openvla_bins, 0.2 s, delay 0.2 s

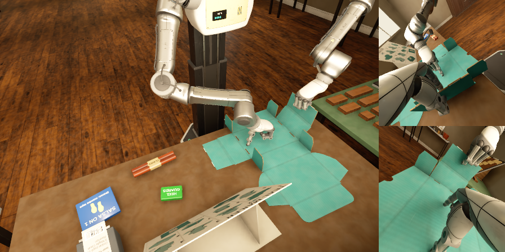R 331 60 1022, 9 71 70, 96 -26 14, 75, tips 8 -13 132, 17 110 135, 7 47 81, -11 43 72. L 510 -80 1000, 14 69 71, 91 -38 19, 0, tips 17 -34 122, 21 -49 121, 7 -48 68, -11 -46 60. Base. Camera 1595, -8 -71 -70

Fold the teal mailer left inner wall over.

128 128 128 128 128 128 149 128 128 128 128 128 128 128 128 128 128 128 128 113 131 123 134 137 118 0 128 129 129 128 128 128 128 128 128 128 128 128 128 128 128
